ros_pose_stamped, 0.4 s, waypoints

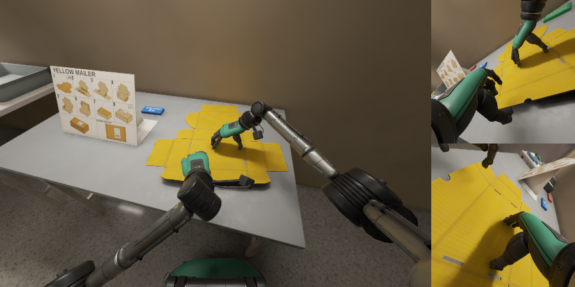R 573 -50 795, 3 3 -100, 8 100 3, 96, tips 14 -10 122, 21 106 124, 5 105 125, -13 107 122, -28 104 102. L 408 45 855, 26 6 -96, -95 -17 -27, 42, tips 15 -8 118, 15 -86 119, 6 -44 74, -10 -40 66, -21 -39 60. Base. Head 0 38. Camera 148 0 1270, 69 0 -73, 0 -100 0
right_pose: {position: {x: 0.5732, y: -0.0497, z: 0.7953}, orientation: {x: 0.039, y: 0.999, z: 0.014, w: 0.012}}
right_gripper: {position: 0.0960}
right_thumb: {thumb_x: 0.0138, thumb_y: -0.0100, thumb_z: 0.1222}
right_index: {index_x: 0.0211, index_y: 0.1057, index_z: 0.1242}
right_middle: {middle_x: 0.0055, middle_y: 0.1052, middle_z: 0.1255}
right_ring: {ring_x: -0.0125, ring_y: 0.1067, ring_z: 0.1216}
right_little: {little_x: -0.0282, little_y: 0.1044, little_z: 0.1022}
left_pose: {position: {x: 0.4078, y: 0.0446, z: 0.8551}, orientation: {x: -0.762, y: 0.633, z: -0.082, w: 0.110}}
left_gripper: {position: 0.0422}
left_thumb: {thumb_x: 0.0149, thumb_y: -0.0077, thumb_z: 0.1181}
left_index: {index_x: 0.0151, index_y: -0.0863, index_z: 0.1193}
left_middle: {middle_x: 0.0063, middle_y: -0.0436, middle_z: 0.0744}
left_ring: {ring_x: -0.0099, ring_y: -0.0398, ring_z: 0.0663}
left_little: {little_x: -0.0215, little_y: -0.0392, little_z: 0.0597}
base: {forward: 0.0000, left: 0.0000, turn_left: 0.000}
head: {pan: 0.001, tilt: 0.664}

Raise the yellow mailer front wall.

right_pose: {position: {x: 0.5699, y: -0.0507, z: 0.7768}, orientation: {x: 0.040, y: 0.999, z: 0.002, w: 0.001}}
right_thumb: {thumb_x: 0.0192, thumb_y: -0.0083, thumb_z: 0.1227}
right_index: {index_x: 0.0211, index_y: 0.1056, index_z: 0.1242}
right_middle: {middle_x: 0.0033, middle_y: 0.1082, middle_z: 0.1265}
right_ring: {ring_x: -0.0126, ring_y: 0.1067, ring_z: 0.1216}
left_pose: {position: {x: 0.4048, y: 0.0439, z: 0.8262}, orientation: {x: -0.756, y: 0.635, z: -0.100, w: 0.122}}
left_thumb: {thumb_x: 0.0147, thumb_y: -0.0080, thumb_z: 0.1177}
left_index: {index_x: 0.0151, index_y: -0.0863, index_z: 0.1194}
left_middle: {middle_x: 0.0063, middle_y: -0.0436, middle_z: 0.0742}
left_ring: {ring_x: -0.0100, ring_y: -0.0403, ring_z: 0.0663}
left_little: {little_x: -0.0214, little_y: -0.0392, little_z: 0.0600}
base: {forward: 0.0002, left: 0.0000, turn_left: 0.000}
